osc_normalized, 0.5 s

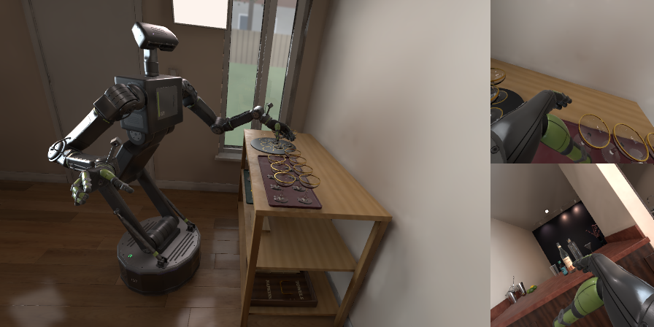R 315 -574 1030, 95 -30 -12, -23 -89 40, 96, tips 15 -12 123, 21 106 124, 4 106 125, -13 107 122, -28 104 102. L 658 306 986, 57 -52 -64, -67 -74 0, 96, tips 15 12 123, 21 -106 124, 3 -106 126, -12 -106 122, -28 -104 102. Base. Camera 792 -973 1386, -25 88 -42, 95 31 9

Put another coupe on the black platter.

[0.000, 0.000, 0.000, 0.000, 0.000, 0.000, -1.00, 0.000, 0.000, 0.000, 0.000, 0.000, 0.000, 0.000, 0.000, 0.000, 0.000, 0.000, 0.000, 0.000, 0.000, 0.000, 0.019, -0.042, -0.012, 0.000, 0.000, 0.000, -1.00, 0.000, 0.000, 0.000, 0.000, 0.000, 0.000, 0.000, 0.000, 0.000, 0.000, 0.000, 0.000, 0.000, 0.000, 0.000, 0.000, 0.000, 0.000]
